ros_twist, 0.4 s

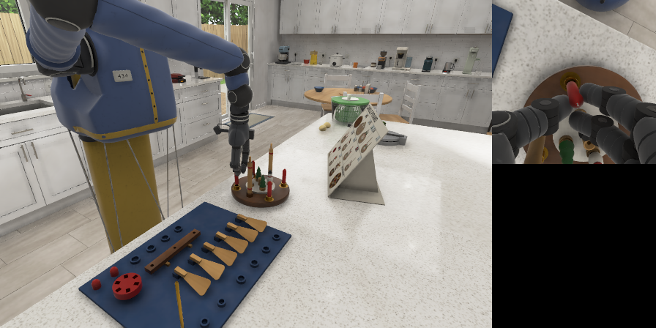R 651 82 106, -9 6 -99, -50 86 9, 0, tips 0 -13 176, 15 14 179, -15 6 176. Base. Camera 1274 -556 530, -62 67 -42, 73 68 0

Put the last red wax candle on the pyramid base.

twist: {linear: {x: 0.001, y: 0.002, z: -0.004}, angular: {x: -0.01, y: 0.03, z: -0.02}}
gripper: {position: 0.000}
thumb: {thumb_x: 0.000, thumb_y: 0.000, thumb_z: 0.000}
index: {index_x: 0.000, index_y: 0.000, index_z: 0.000}
middle: {middle_x: 0.000, middle_y: 0.000, middle_z: 0.000}
cmd_vel: {linear: {x: 0.000, y: 0.000}, angular: {z: 0.000}}
